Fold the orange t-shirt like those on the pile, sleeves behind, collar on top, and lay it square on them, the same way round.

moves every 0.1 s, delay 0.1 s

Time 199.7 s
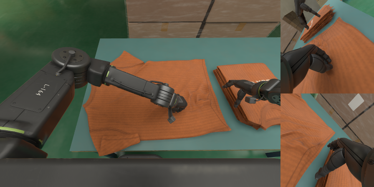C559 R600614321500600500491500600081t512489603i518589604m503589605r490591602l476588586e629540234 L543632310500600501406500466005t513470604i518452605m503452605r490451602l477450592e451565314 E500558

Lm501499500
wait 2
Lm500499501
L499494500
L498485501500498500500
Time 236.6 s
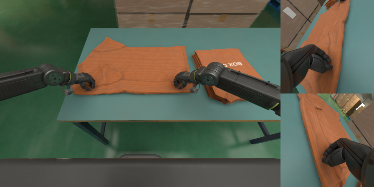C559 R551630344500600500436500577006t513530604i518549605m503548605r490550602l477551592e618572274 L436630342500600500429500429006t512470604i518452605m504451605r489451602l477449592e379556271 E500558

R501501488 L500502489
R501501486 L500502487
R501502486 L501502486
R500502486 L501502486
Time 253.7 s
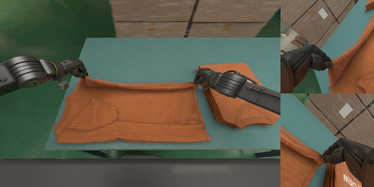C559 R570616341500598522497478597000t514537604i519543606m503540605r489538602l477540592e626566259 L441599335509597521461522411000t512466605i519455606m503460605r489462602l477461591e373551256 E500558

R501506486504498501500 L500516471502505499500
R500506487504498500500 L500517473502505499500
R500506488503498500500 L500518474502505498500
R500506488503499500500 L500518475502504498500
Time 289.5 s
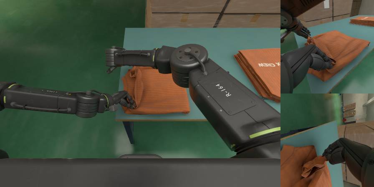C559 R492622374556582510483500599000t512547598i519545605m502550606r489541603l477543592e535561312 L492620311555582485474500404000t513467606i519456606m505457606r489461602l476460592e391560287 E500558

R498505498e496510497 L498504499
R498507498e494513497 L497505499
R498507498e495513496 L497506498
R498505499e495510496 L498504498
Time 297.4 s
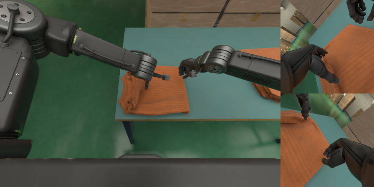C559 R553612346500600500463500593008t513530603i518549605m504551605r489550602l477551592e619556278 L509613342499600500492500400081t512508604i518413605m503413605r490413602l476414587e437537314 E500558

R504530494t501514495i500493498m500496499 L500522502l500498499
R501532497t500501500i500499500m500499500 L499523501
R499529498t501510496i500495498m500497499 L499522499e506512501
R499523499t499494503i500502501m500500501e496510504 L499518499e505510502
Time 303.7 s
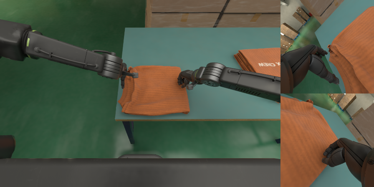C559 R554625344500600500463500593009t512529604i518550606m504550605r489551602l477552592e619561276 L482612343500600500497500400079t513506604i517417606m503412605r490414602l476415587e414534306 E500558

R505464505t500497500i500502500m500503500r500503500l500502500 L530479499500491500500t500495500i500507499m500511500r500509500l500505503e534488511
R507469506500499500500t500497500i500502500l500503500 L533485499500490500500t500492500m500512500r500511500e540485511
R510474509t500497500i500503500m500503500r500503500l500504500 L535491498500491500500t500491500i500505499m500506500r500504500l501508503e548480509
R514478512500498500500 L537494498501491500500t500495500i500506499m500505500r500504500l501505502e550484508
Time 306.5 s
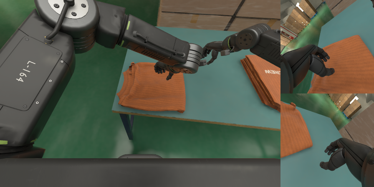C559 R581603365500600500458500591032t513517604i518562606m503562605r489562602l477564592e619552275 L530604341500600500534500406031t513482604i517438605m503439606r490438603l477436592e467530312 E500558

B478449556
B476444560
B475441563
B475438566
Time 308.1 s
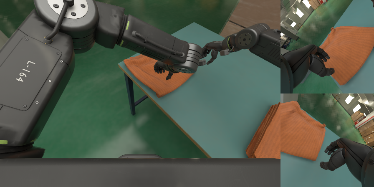C559 R580604366500600500458500591032t513517604i518562606m503562605r489562602l477564592e618552275 L529604342500600500534500406031t513482604i517438605m503439606r490438603l477436592e466530313 E500558

B480451552
B481456547
B483461542
B485467537
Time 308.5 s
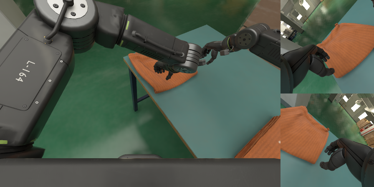C559 R580604366500600500458500591032t513517604i518562606m503562605r489562602l477564592e618552276 L529604342500600500534500406031t513482604i517438605m503439606r490438603l477436592e466530312 E500558

B487472531
B490478524
B493484517
B495490511
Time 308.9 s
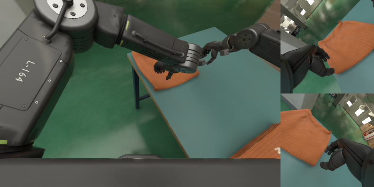C559 R580603366500600500458500591032t513517604i518562606m503562605r489562602l477564592e619552276 L529604342500600500534500406031t513482604i517438605m503439606r490438603l477436592e466530312 E500558

hold
hold
hold
hold
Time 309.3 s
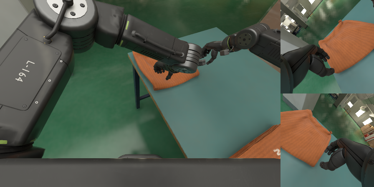C559 R580603365500600500458500591032t513517604i518562606m503562605r489562602l477564592e620552276 L529604342500600500534500406031t513482604i517438605m503439606r490438603l477436592e467530311 E500558

hold
hold
hold
hold
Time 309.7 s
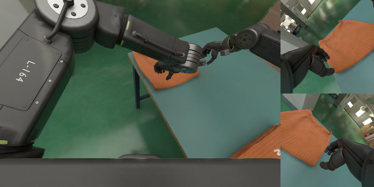C559 R580603365500600500458500591032t513517604i518562606m503562605r489562602l477564592e620552276 L529604342500600500534500406031t513482604i517438605m503439606r490438603l477436592e467530311 E500558

E498499
E482495
E452489
E419482
E395476
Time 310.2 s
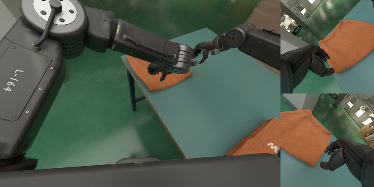C557 R567604372500600500449500586032t513517604i518562606m503562605r489562602l477564592e615553288 L518604344500600500544500410031t513482604i517438605m503439606r490438603l477436592e460530306 E494557

E390475
E405478
E437486
hold
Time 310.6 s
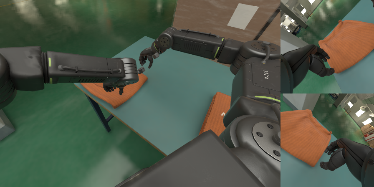C552 R502606386500600500418500557032t513517604i518562606m503562605r489562602l477564592e582554329 L470606339500600500577500437031t513482604i517438605m503439606r490438603l477436592e433532281 E469551

hold
hold
hold
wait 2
R500502498 L499502498
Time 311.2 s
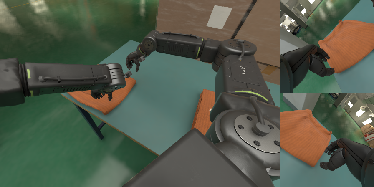C551 R491606385500600500414500551032t513517604i518562606m503562605r489562602l477564592e574555334 L462606336500600500582500442031t513482604i517438605m503439606r490438603l477436592e430532275 E465550

R499506498 L497506498t500501500m500499500
R499511498500501500500 L495511497
R498515498m500501500 L494515497l500499500e494515501
R498517498 L494517497e493518501
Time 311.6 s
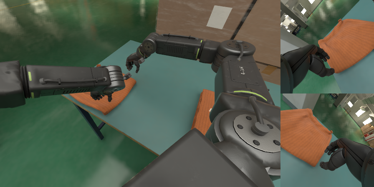C551 R491608385500600500414500551032t513517604i518562606m503562605r489562602l477564592e574555334 L461608336500600500582500442032t512483604i517438605m503438606r490438603l477436592e429533275 E465550

R498518498500501500500i500501500 L494518497r500499500e493520501
R498518498 L495518497e495518501
R498518497500502500500t500499500l500501500 L495518497t500501500i500499500e496518501
R498518497 L496519498e498516501
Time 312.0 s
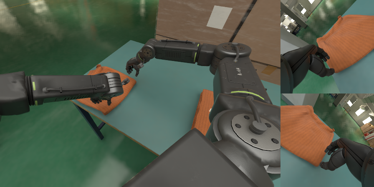C551 R490615385500600499415500552033t513517604i518562606m503562605r489562602l477564592e573557335 L460615335500600500582500442033t512483604i517438605m503438606r490437603l477436592e427539276 E465550

R499518498 L497519498e498519501
R499518499 L498518499e499519501
R499518499 L498518498e499520501
R499518498 L498518498e500518501
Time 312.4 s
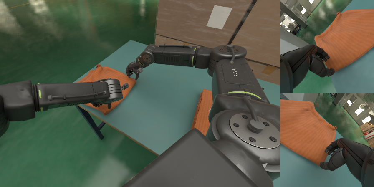C551 R490622385500600499415500553034t513516604i518563606m503562605r489562602l477565592e572559335 L459622335500600500582500442034t512484604i517437605m503438606r490437603l477436592e426545276 E465550

R499518498e495505501 L499519498e500518500
R499519498e494508501 L500519498e501519501
R499518498 L500518499e500519499
R499515498 L500516499
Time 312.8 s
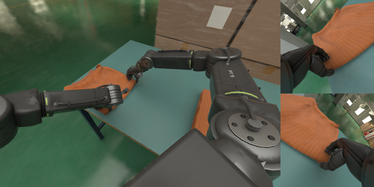C551 R489629384500600499415500553034t513516604i518563606m503562605r489562602l477565592e570562335 L458628335500600500582500442034t512484604i517437605m503438606r490437603l477436592e426551276 E465550

R500511499 L500512499
R500506499
L500503498
Li501500500
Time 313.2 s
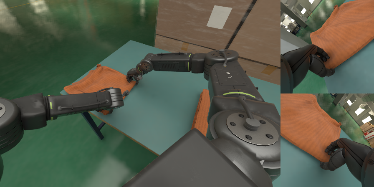C551 R489632385500600500415500553034t513516604i518562606m503562605r489562602l477565592e569564336 L458632335500600500582500442034t512484604i517437605m503438605r490437603l477436592e426555276 E465550

Rm500501501
hold
Lm500499500
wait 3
R500501498
Ri499501499m500502501
hold
hold
R500501499 Lm500500501
Ri500500501 L499502499i499500500
Ri501500501
hold
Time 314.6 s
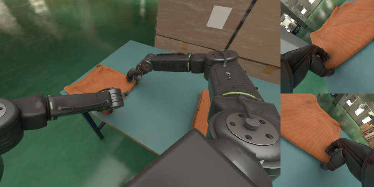C551 R489632385499600500415500553034t513516604i517563605m503562605r489562602l477565592e569564336 L458632336500600500582500442034t512484604i517437605m503438605r490437603l477436592e426556276 E465550

L500501498
Rm500502501 Lm500499501
hold
Li501500500
hold
Ri500499500m500501500r501498500l500498500 Lt500499500r500503500l500503500
Rt500507499i500496499m500498499r501494500l500494500 Lt501492499i500503500m500502500r500506500l500505500
Rt500502500i500498500m500498500r500499500l500499500 Lt500498500i500502500r500502500l500502500
Rt500508499i500496500m500498500r500496500l500496500 Lt501492499i500504500m500502500r500504500l500503500
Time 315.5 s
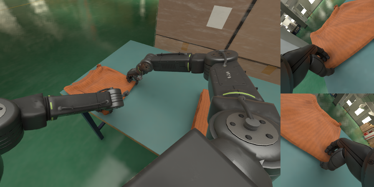C551 R489632385499600500415500553030t513519604i518561605m503561604r490559602l477561592e569564336 L458632335499600500582500442029t513480604i518439605m504439605r490440603l477439592e426556276 E465550

Rt501514497i500492499m500496500l500497500 Lt501487497i500508499m500504500r500504500l500503500
Rt501517495i500490498m500495499r500496500l500496500 Ll500504500
Rt502517495i499489497m500494499r500496500l500496500 Lt501487496i500508498m500505499r500504499l500504500
Rt501510497m500495499r500496500l499496500 L500502499t500493498m500504499r500504499l500504500
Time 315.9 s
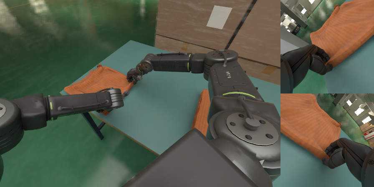C551 R489632385499600500415500553012t513531601i518555604m503557604r490556602l477558592e569564336 L458632335500600500582500442013t514470602i518445605m504442604r490444603l477442592e426556276 E465550

R500502498t500503500i500496499m500497500 Lt499499500i500502500m500503500
Rt500499501i500497500r500497500l500497500 L500501499t499503502i500500501r500502500
R501501499t499497501i500498500 Lt499504502i500499501m500501501l500501500
Rt499496501i500499500r500498500l500498500 Lt499503501m500501501r500502500l500502500
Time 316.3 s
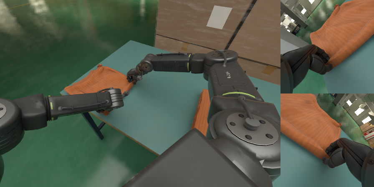C551 R489632385499600500415500553011t514531602i517554604m503555604r490552602l477554592e569564336 L458632336500600500582500442012t514470603i518447605m504444604r490447602l477446592e426556276 E465550

R501501499t499498501m500499501 L500502498
Rt500501500i500499500 Lt500502500r500500501l501500500
Rt500507498i500496499m500497500 Lt499502501i500500501m500503501r500498500l500498500
Rt501517494i500491498m500495499r500499500l500499500 L500501499t500496499i500501500m500501500r500501500l500501500
Rt502519492i500489497m500494498 Lt501487496i500506498m500503499
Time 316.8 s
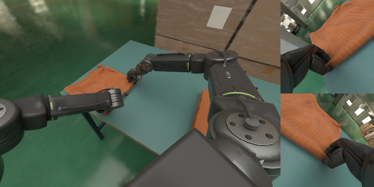C551 R489632385499600500415500553013t513529603i517553604m503554605r490550602l477552592e569564336 L458632336500600500582500442016t513474604i518447605m503444605r490448602l477447592e426556276 E465550

Rt502516493r500499500l500498500 Lt502480493i499509497m500505499r500502500
Rt502520491i499487496m500493498r500499500 Lt502477490i499512496m500506498l500501500
Rt503523488i499484494m501491497r500499500 Lt503473485i499516493m500508497r500501500
Rt503526486i499482493m501490497r500498500l500498500 L500502498t504474485i500517493m500508497r500502500l500501500
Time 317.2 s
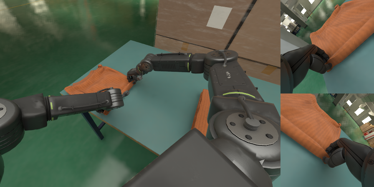C551 R489632385499600500415500553006t514534602i518552605m503553604r490549602l477551592e569564336 L458632336500600500582500442005t514465602i517449605m503447604r490449602l477448592e426556276 E465550

Rt504526485i499480492r500498500 Lt504475485i500518492
Rm500490497r500498500l500498500 Lt503475485m501508498r500502500l500502500
Rt504526484i501479491m500489496r500498500 Lt502474484i497519492r500502500
R501501499i504479492l500498500 L500501499t502474484m500508497r500502500l500502500
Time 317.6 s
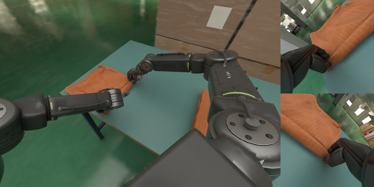C551 R489632385499600500415500553003t513536602i513552605m503551604r490547602l477549592e569564336 L458632336500600500582500442002t515464601i521449605m503449604r490451602l476449592e426556276 E465550

Rt503526484 Lt502473484r500502500
R500501498r500499500 Lm500508497r500502499
Rt503527484i501479491r500499500 Lr500502499
Ri503479491m501490496l500499500 Li494519492m500509497r500502499l500501500
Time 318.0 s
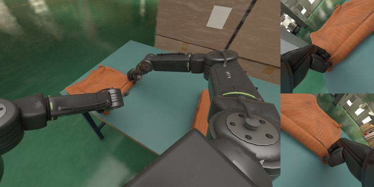C551 R489632385499600500415500553002t514536602i514551605m503549604r490546602l477547592e569564336 L458632336500600500582500442002t517464602i523449605m503449604r489452603l476451592e426556276 E465550

Rr500499500 Lr500502500
Ri497478491r500499500 Lt501472483
L500502498i493519492r500502500l501501500
Rt502528483r500499500l500499500 Lm501509496
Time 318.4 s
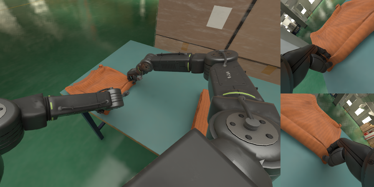C551 R489632385500600500415500553002t516536602i517552605m504549605r490544602l477546592e569564336 L458632336500600500582500442001t517464602i524450605m503450604r489453603l476452592e426556276 E465550

Ri499478490m500490496 Li494520491
Ri499477490r500499500 Li497522491r500502500l500501500
Lt503472483
Rm500489495r500499500l500499500 Li499522490
